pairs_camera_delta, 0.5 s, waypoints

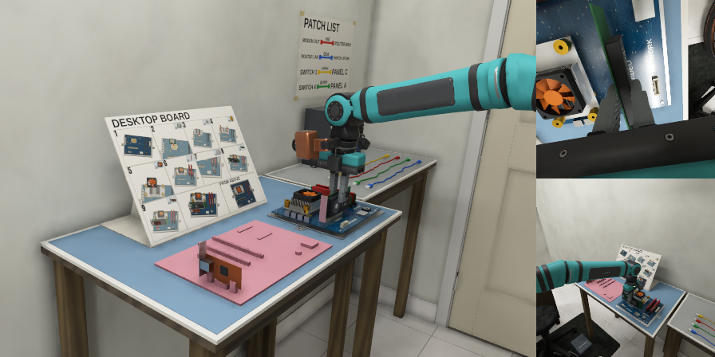R 178 47 1142, -5 96 28, 80 21 -56, 14. Base. Camera 1225, 6 -96 -28

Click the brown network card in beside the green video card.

position x=+0 y=-7 z=-3 grip=+10 | base forward=+0 left=+0 turn_left=+0.0
